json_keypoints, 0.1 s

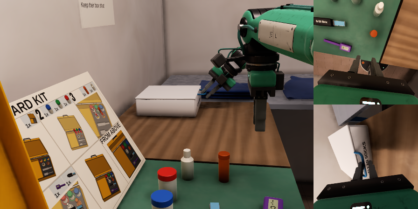R 599 -300 894, 70 5 -71, -71 -7 -70, 17. L 378 289 982, 0 0 -100, 10 -99 0, 35. Base. Camera 376 978 1223, 32 -91 -28, -95 -31 -6
{"right": {"points": [514.3, -306.8, 978.8, 611.8, -299.0, 906.8, 585.5, -301.6, 880.6]}, "left": {"points": [378.4, 288.2, 1101.7, 381.0, 261.4, 981.6, 375.5, 315.6, 981.8]}, "base": [0.0, 0.0, 0.000]}

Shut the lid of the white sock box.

{"right": {"points": [505.7, -307.5, 988.1, 604.1, -299.4, 916.8, 574.5, -302.2, 887.7]}, "left": {"points": [377.9, 288.3, 1102.1, 380.6, 261.4, 982.0, 375.1, 315.6, 982.2]}, "base": [0.1, -0.2, 0.000]}
